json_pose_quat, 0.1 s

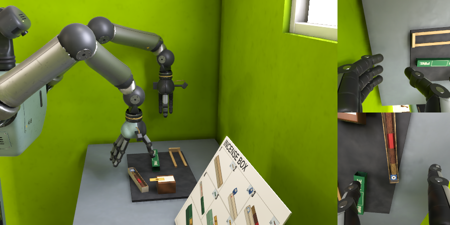R 472 27 91, -4 9 -100, -92 -38 0, 126, tips 0 -73 146, 23 73 149, 0 71 148, -23 74 146. L 583 342 171, 0 0 -100, 0 -100 0, 39, tips 0 29 145, 23 -28 147, 0 -28 147, -23 -28 147. Base. Camera 613 -1276 637, -1 96 -28, 100 1 0
{"right": {"position": [0.472, 0.027, 0.091], "rotation": [0.026, -0.830, 0.555, 0.042], "gripper": 0.126, "thumb": [0.000, -0.073, 0.146], "index": [0.023, 0.073, 0.149], "middle": [0.000, 0.071, 0.148], "ring": [-0.023, 0.074, 0.146]}, "left": {"position": [0.583, 0.342, 0.171], "rotation": [0.000, 1.000, 0.000, -0.001], "gripper": 0.039, "thumb": [0.000, 0.029, 0.145], "index": [0.023, -0.028, 0.147], "middle": [0.000, -0.028, 0.147], "ring": [-0.023, -0.028, 0.147]}, "base": [0.000, 0.000, 0.000]}

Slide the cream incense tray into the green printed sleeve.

{"right": {"position": [0.472, 0.027, 0.090], "thumb": [0.000, -0.076, 0.145], "index": [0.023, 0.078, 0.146], "middle": [0.000, 0.074, 0.147]}, "left": {"position": [0.583, 0.343, 0.171], "rotation": [0.000, 1.000, 0.000, 0.000]}, "base": [0.000, 0.000, -0.001]}
